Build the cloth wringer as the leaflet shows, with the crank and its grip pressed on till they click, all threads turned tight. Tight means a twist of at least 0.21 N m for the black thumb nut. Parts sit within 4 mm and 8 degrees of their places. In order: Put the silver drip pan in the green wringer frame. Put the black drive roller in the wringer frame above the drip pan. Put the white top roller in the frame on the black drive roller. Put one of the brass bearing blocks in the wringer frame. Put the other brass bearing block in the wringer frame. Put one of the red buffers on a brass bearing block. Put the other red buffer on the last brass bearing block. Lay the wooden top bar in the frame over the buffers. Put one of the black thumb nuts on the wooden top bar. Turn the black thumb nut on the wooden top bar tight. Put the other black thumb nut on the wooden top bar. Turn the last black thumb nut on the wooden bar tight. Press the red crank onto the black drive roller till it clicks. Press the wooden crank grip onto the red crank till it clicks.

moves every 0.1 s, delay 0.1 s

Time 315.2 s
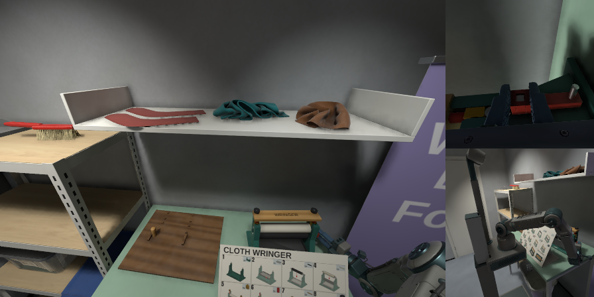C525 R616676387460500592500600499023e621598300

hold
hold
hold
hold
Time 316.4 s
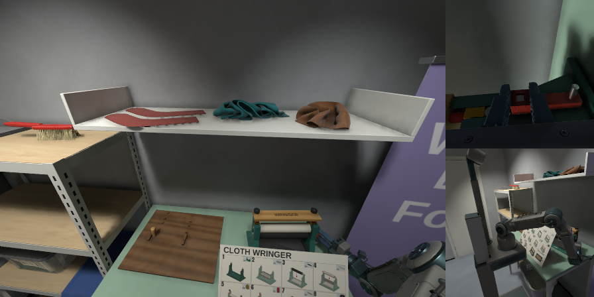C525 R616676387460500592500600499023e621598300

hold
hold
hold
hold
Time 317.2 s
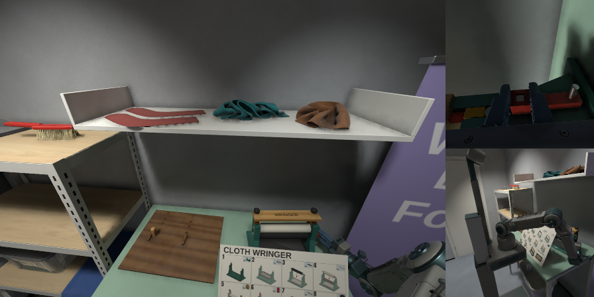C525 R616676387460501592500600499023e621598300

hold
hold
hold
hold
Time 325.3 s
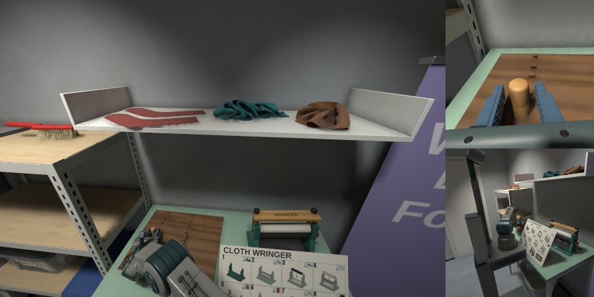C525 R408691403493527596600501508038e465614314

hold
hold
hold
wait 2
R500491500
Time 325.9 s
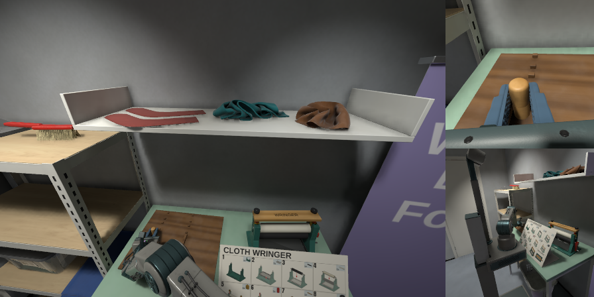C525 R408691403493527596600500508023e465614313

R500480500
R504469499498500501500e508469502
R511464498497499502500e514458504
R525461497494498504500
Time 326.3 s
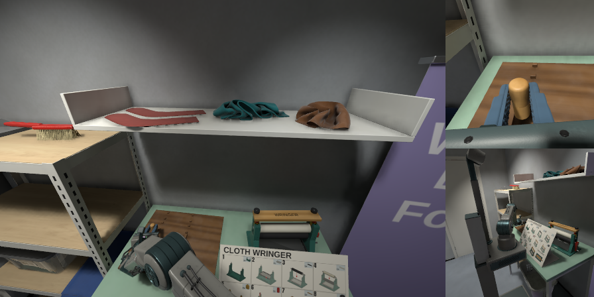C525 R410679402492529595600502508023e469601314

R539461495491498506500
R549465493488498508500
R555471491486498510500
R558476490484498511500
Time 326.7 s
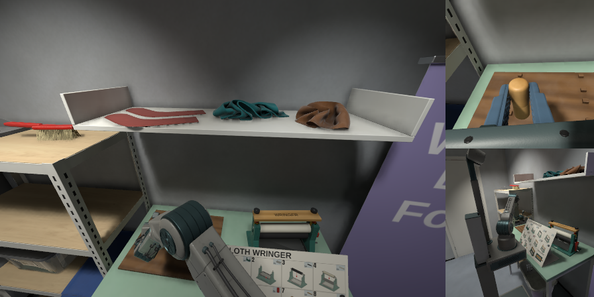C525 R429665399484542589598515511023e485574315

R559478489483499511500
R561480489483500511500
R561482488483502511500
R562482488484505512500
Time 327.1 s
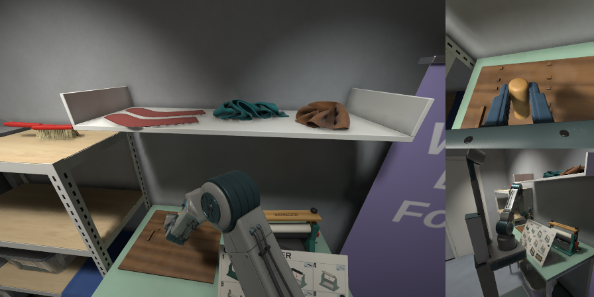C525 R455656393476559577594533505023e509554312

R562482488485507512500
R563483488486509511500
R563483487487511510500
R563483487487512510500
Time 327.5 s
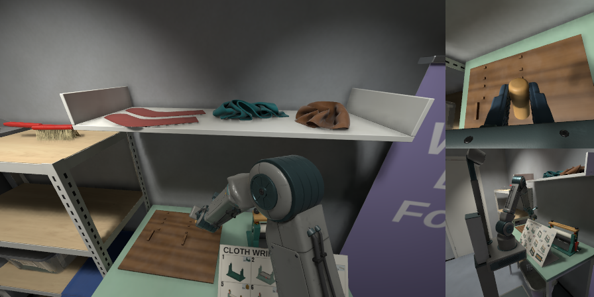C525 R481649388474569568587547485023e530542303

R564483486486513510500
R564484486486513510500
R564484485486513510500
R564485485486514509500
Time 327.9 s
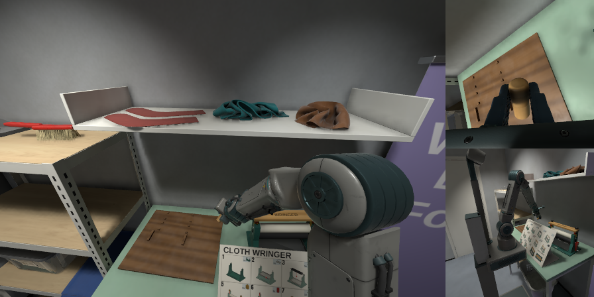C525 R507642381476578558575553460023e544535289

R564485485486515509500
R564486484487515508500
R565488483487514508500
R566489483489514507500
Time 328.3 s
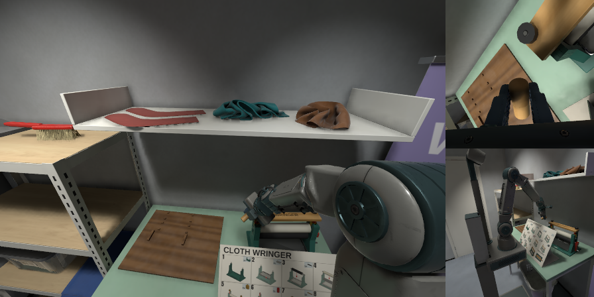C525 R534636374477585548557552436023e546532278

R566489484490515507500
R565490483492515506500
R565492483494514506500
R565495482496513506500
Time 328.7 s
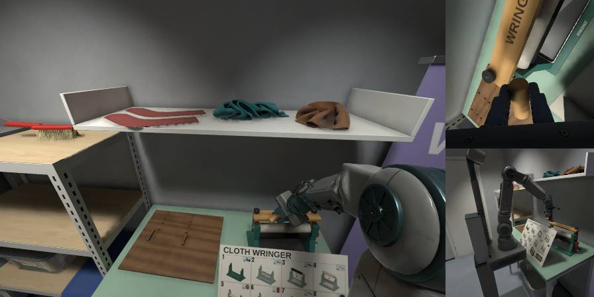C525 R561632366477588543536548420023e549531274

R565498482498512506500
R564501482501512506500
R563504481503511506500
R561510480505509506500
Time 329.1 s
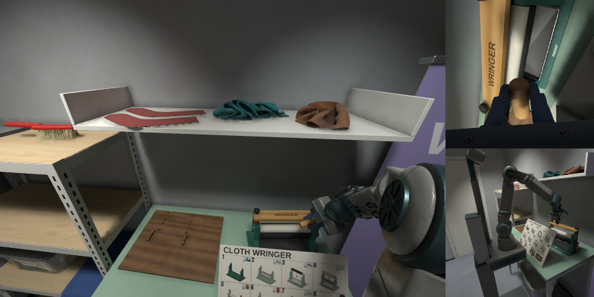C525 R588632358477585547517551416023e556532275

R559516480507508506500
R556525480508507506500e541513510
R552533481510506505500
R545541484511504504500
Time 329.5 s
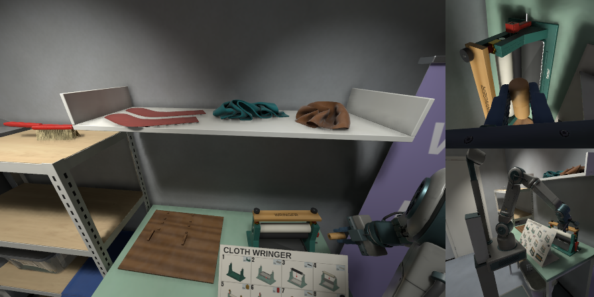C525 R611642350475577559504562422023e573538280

R538547488512502503500
R531553494512501502500
R526557500511500501500
R519559511509500501500
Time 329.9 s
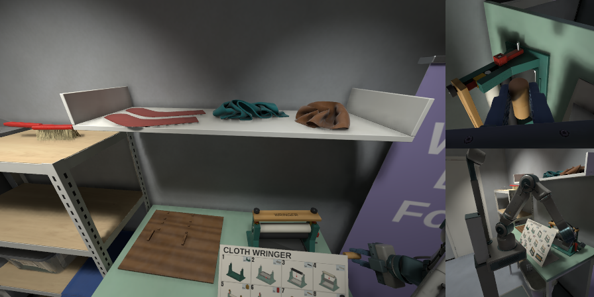C525 R626663347473564572500574433023e597553285

R511557522508500501500
R505548531505501500500
R502537534503501500500
R499524529
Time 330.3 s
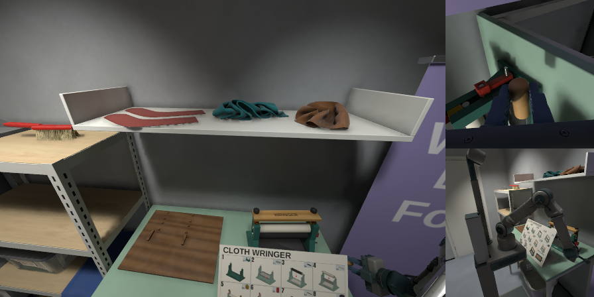C525 R630684358473558577499580440023e612573292

R499514521
R499505511
R499501505
hold
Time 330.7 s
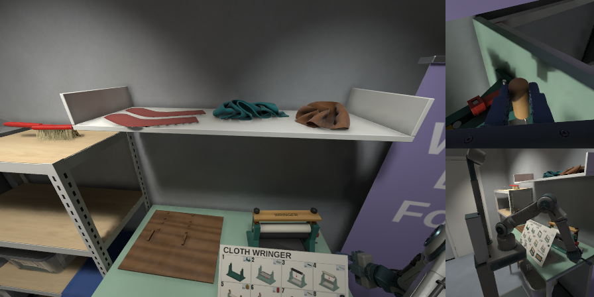C525 R630688364473558577499580440023e613577295

hold
R499502506
R499505514
R499508525
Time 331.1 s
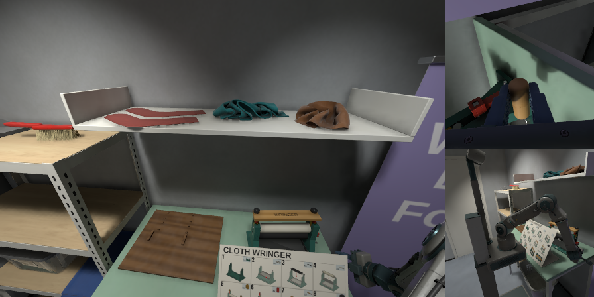C525 R629689367473558577499580440023e613578297

R499510533
R498510536500500499500
R498510535e499516516
R498507527
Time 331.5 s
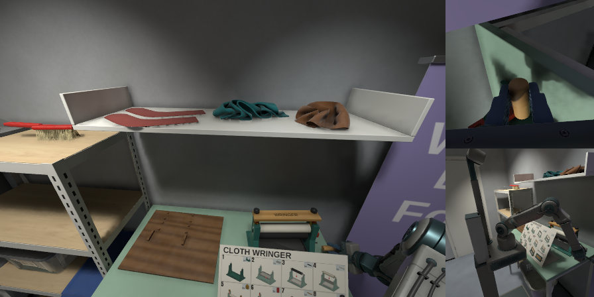C525 R629693381473558577500580440023e613585304

R499504518
R499501508
hold
R500499500
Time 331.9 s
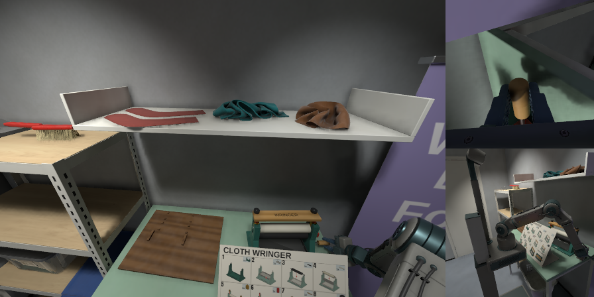C525 R628694386473558577500580440023e612587307

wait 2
R499500500
R497500500
R495499500
R494499500
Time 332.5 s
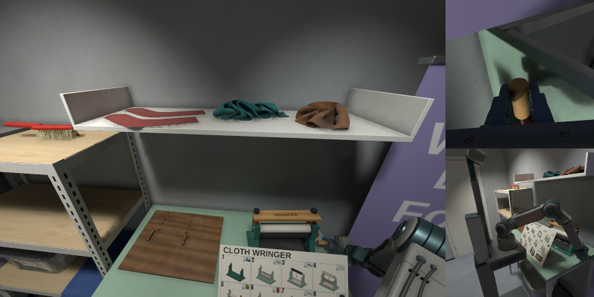C525 R628694386473558577500580440023e612586307

R494500499
R494500499
R494500500
R494500500
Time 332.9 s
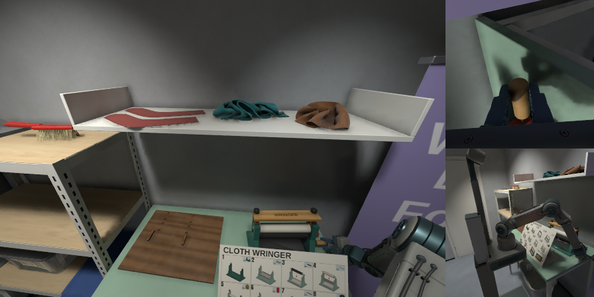C525 R625694386474558577500580440023e612585307

R494500500
R494500500
R494500500
R494500500
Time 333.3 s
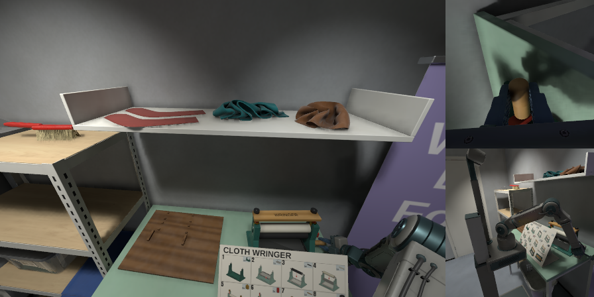C525 R623694386473558577500580440023e611585307

R494499500
R493499500
R491500500
R488500501
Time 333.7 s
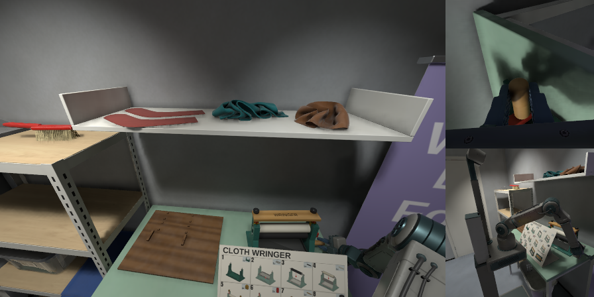C525 R621694386475558577500580440023e610584307

R486500501500498501500
R484500501
R498499500500500500500 B500500500
R499499501500499501500
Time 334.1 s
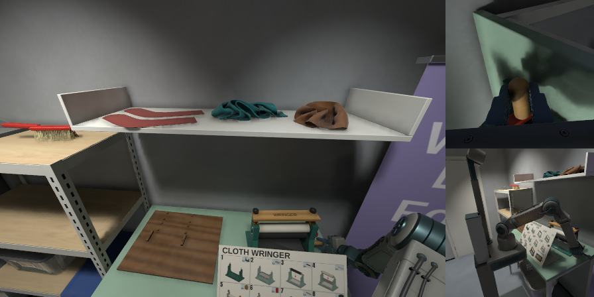C525 R620694386475558578500580440023e610584307

hold
hold
hold
R499499500
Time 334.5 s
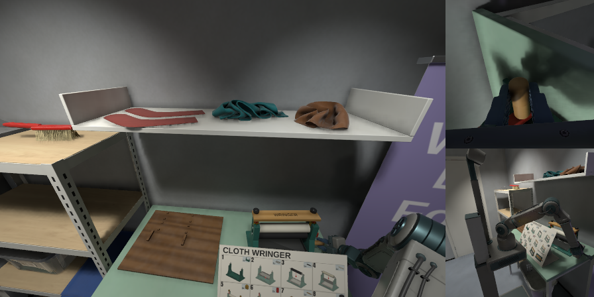C525 R621694386475558577500580440023e610584307

hold
hold
hold
hold
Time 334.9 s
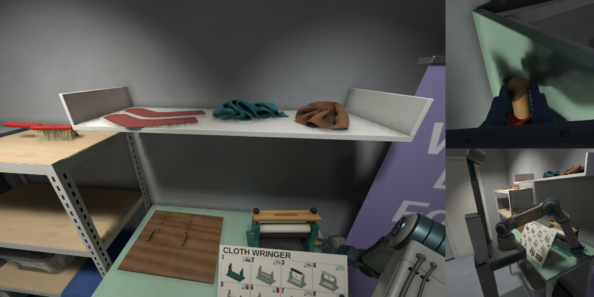C525 R621694386474558577500580440023e611584307

hold
R499499500
hold
R499499500
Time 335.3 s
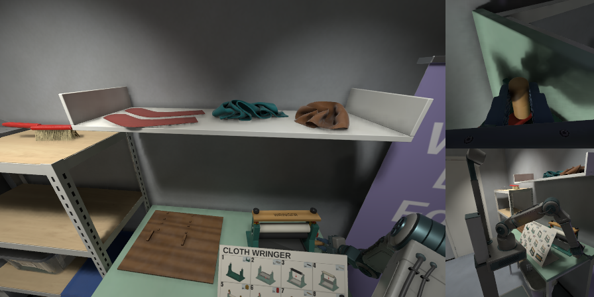C525 R621694386474558577500580440023e611584307

hold
hold
hold
hold
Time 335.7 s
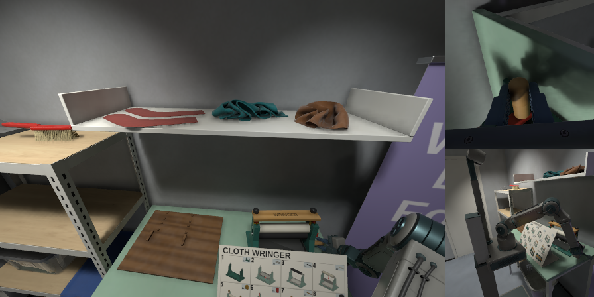C525 R621694386474558577500580440023e610584307

hold
hold
hold
hold
hold
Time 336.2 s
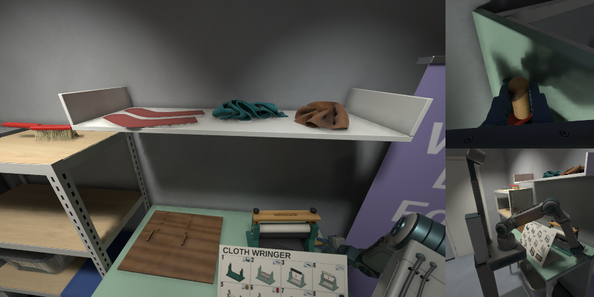C525 R621694386474558577500580440023e610584307

R499499501500499500500
R500499501
R501500501
R503500501
